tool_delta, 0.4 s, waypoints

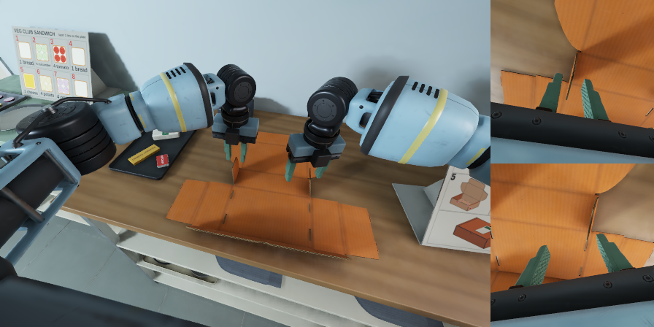R 150 395 350, -4 100 4, 99 3 16, 71. L -27 406 430, -3 100 -1, 98 2 -20, 30. Base. Camera 490, 0 71 70, 100 0 0

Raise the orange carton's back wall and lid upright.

R470472497507506445505 L500501536500500500499 B500500500
